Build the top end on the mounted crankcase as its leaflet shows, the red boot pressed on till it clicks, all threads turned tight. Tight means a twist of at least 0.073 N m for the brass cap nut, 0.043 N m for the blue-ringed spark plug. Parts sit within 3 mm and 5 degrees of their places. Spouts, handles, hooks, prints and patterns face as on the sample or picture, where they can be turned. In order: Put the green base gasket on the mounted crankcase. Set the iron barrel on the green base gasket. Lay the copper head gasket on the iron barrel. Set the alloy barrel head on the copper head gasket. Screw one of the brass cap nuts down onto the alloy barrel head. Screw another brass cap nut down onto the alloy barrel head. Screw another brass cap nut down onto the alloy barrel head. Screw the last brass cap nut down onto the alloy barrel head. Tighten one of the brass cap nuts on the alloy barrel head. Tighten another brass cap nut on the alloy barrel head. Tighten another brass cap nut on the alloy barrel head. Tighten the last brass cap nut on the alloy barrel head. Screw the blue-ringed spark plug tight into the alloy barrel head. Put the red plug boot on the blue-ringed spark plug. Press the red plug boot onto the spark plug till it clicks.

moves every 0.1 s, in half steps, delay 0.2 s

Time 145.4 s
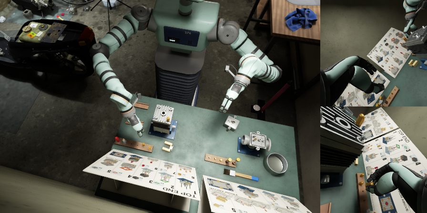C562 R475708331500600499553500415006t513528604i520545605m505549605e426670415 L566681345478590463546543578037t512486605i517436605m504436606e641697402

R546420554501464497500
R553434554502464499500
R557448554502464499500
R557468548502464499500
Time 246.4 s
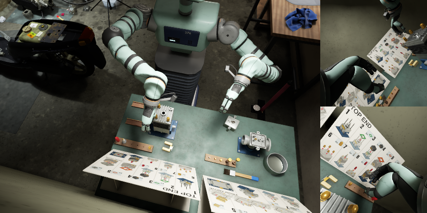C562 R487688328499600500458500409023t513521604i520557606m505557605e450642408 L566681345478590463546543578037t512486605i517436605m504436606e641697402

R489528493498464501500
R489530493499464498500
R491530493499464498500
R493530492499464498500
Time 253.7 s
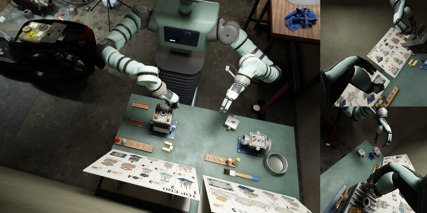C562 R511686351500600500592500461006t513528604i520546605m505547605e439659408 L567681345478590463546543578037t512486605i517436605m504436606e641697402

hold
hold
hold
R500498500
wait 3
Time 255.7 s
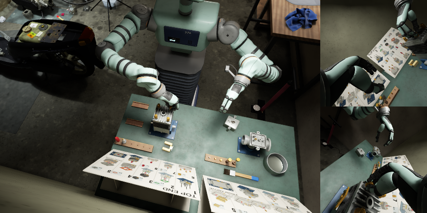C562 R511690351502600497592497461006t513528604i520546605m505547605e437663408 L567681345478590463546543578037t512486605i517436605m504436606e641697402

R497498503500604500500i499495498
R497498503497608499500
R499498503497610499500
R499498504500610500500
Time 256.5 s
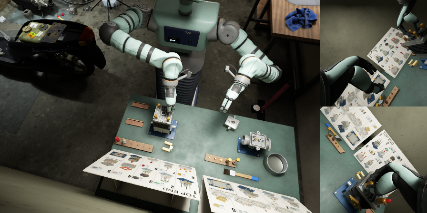C562 R511690350500600500479500402005t512529604i520545605m506548605e450636410 L567681345478590463546543578037t512486605i517436605m504436606e641697402

R499496503499610503500t500503499i500499499m500498499
R499496503501594502500t500499500i500501500m500501500
R499496504500516500500t500499500i500502500m500502500
R499498504500434500500t501498500i500502500m500502500
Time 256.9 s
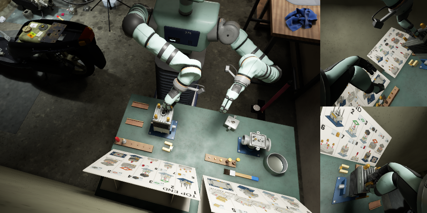C562 R511690350500600500413500450006t512528604i520545605m506548605e476628410 L567681345478590463546543578037t512486605i517436605m504436606e641697402

R498498505500398500500t501497500i500503500m500501499
R498496505499390498500t500494500i500508500m500505500
R499496503499390498500t500495500i500510500m500506500
R501496502499390498500t500498500i499508500
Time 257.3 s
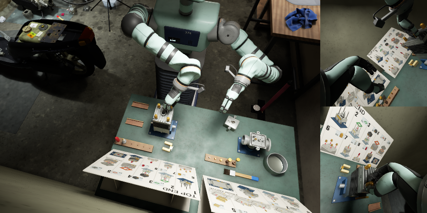C562 R511690350499600501429500429011t512526604i521548605m506550605e468629410 L566681345478590463546543578037t512486605i517436605m504436606e640697402

R501498502500390500500i499503500
R498498501500390500500t500502500i500498500m499499500
R496496501499392498500t501505500i500498500
R496496501499392498500t500503500
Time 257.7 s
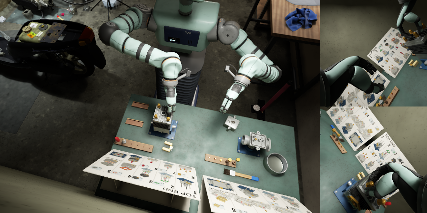C562 R511690351499600500505500400022t512522604i520557605m506556605e444641410 L567681345478590463546543578037t512486605i517436605m504436606e641697402

R496498501501390497500t500505500i500496500m500496500
R498498501501390497500t500504500m500496500
R501498502499390498500t500504500i500495500m500496500
R501498502499406498500t500502500i500495500m500495500
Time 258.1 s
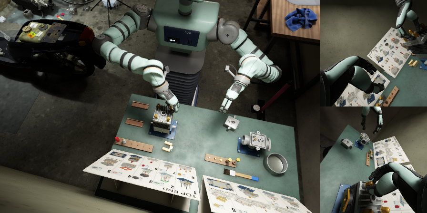C562 R511690350499600500577501436016t513526604i520555605m505554605e436656410 L566681345478590463546543578037t512486605i517436605m504436606e641697402

R501498502499484498500t500499500i500495500
R499498504500564500500i500495500m500495500
R498498505499602503500i500495500m500495500
R498496505498608501500i499500500m500497500
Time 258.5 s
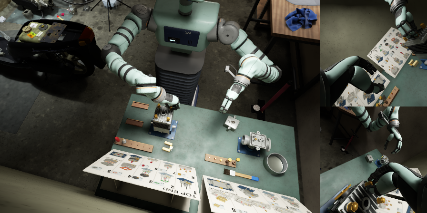C562 R511690350501600500599499483009t513527605i520549605m505548605e442663406 L567682345478590463546543578037t512486605i517436605m504436606e641697402

R499498504500608500500t500506499i499498499m500498499
R499498503500610500500t501511497i499496498m500496497
R499498503498610501500t501513496i499494498m500494496
R499496503498610501500
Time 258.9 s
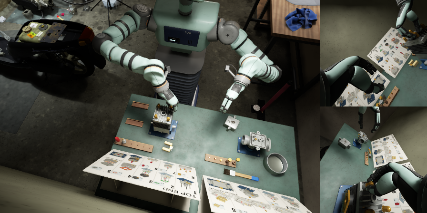C562 R511690350499600500558501418007t513527605i520546606m505548606e436651411 L567681345478590463546543578037t512486605i517436605m504436606e641697402

R499496503498610501500t502512496m499492496
R499496503499610503500m499492497
R499496503501610502500
R497496503499610503500t501508498m500494498
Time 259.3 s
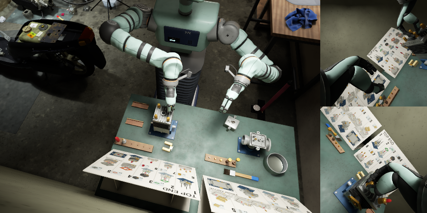C562 R511690350500600500479500402005t512530604i520545605m505548605e451635410 L566681345478590463546543578037t512486605i517436605m504436606e641697402

R497496503499610503500t500503499i500498499m500498499
R499496503499602503500t499500500i500501500m500501500
R499494503499562503500t500499500m500502500
R499494503498520501500t500498500i500502500m500502500
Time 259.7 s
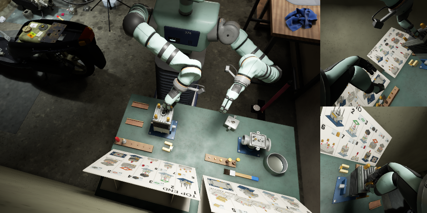C562 R511690350500600501413500450005t513529604i520545605m505547606e476628411 L567681345478590463546543578037t512486605i517436605m504436606e641697402

R498496505t500497500i500503500m500502500
R498496505500500500500t500494500i500508500m500506499
Ri500511500m500507500
Rt501497500i499508500m500505500
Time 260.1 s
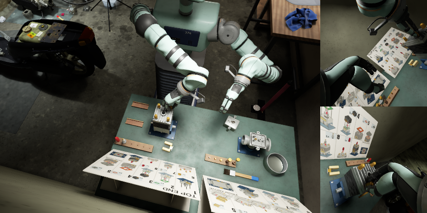C562 R511690350500600500403500476010t512527604i521548605m505550606e485629411 L566681345478590463546543578037t512486605i517436605m504436606e640697402

R499498503i499503500m500502500
R497498503500470500500
R497498503500426500500i500499500
R497496503500400500500
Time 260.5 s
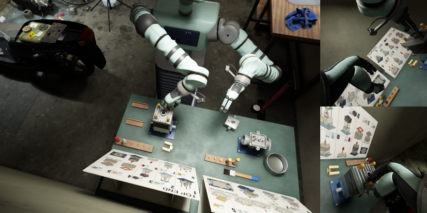C562 R511690350500600500403500476022t513522604i520557605m505556606e485630411 L567681345478590463546543578037t512486605i517436605m504436606e641697402

R497496503499392498500
R497498503499392498500
R499498503499392498500
R499498503502390499500
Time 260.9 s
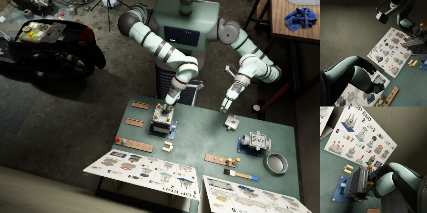C562 R511690350499600500439500421022t513522604i520556605m505556605e465628411 L566681345478590463546543578037t512486605i517436605m504436606e640697402

R498498501502392499500i500499500m500499500
R496498501499392498500t500502500
R497498503499392498500t500506499i500497499m500497499
R496498501501392497500t500505500i500495500m500495500
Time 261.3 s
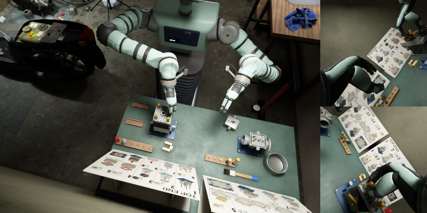C562 R511690350499600500517500402022t513522604i520556605m505556605e442642411 L567681345478590463546543578037t512486605i517436605m504436606e641697402

R498500501501392497500
R500500500501392497500t500503500i500496500m500496500
R498498501500390500500t500503500i500495500m500495500
R499498503500446500500t500502500i500495500m500495500
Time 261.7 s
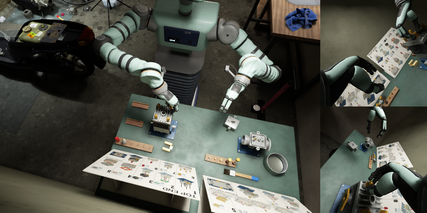C562 R511690350499600499584500446013t513527604i520552605m505552605e436657409 L566681345478590463546543578037t512486605i517436605m504436606e641697402

R501498504500536500500t499499500i500497500m500495500
R499498504500594500500i500501500m500495500
R498498505498608501500t500503499i500499499m500499499
R498498505500608500500t501508498i499496499m500497498
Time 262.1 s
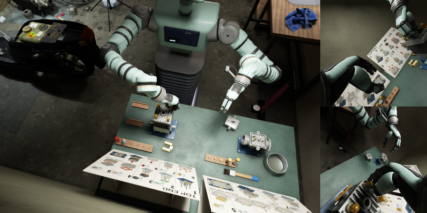C562 R511690350500600500599500483008t513527605i520548606m505547605e440662407 L567682345478590463546543578037t512486605i517436605m504436606e641697402

R499498503500608500500t501512497i499493498m500495497
R499498503498610501500t501512496i498493498m500493496
R499496503498610501500
R501496502498610501500
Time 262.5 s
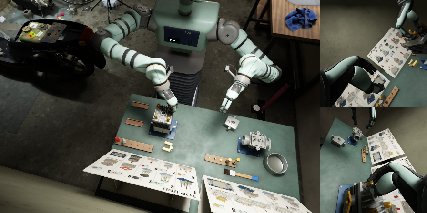C562 R511690350500600501548501412006t512529604i520547605m505547606e437647411 L567681345478590463546543578037t512486605i517436605m504436606e641697402

R501496502498610501500m499494497
R499496503499610503500
R499496503501610502500t502511497
R499496503501610502500t501505499i500497499m500497499
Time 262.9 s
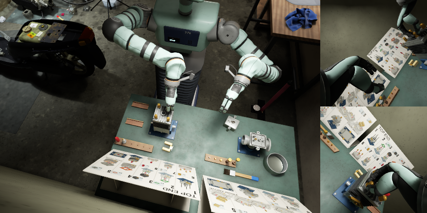C562 R511690350500600500467500406005t512529604i520547605m505547605e455632411 L566681345478590463546543578037t512486605i517436605m504436606e641697402

R497496503499610503500t500499500i501500500m501500500
R499496503498552501500t500499500i500501500m501501500
R499496503498462501500t500499500i500502500m500502500
R497496503500408500500t500498500i500503500m500502500
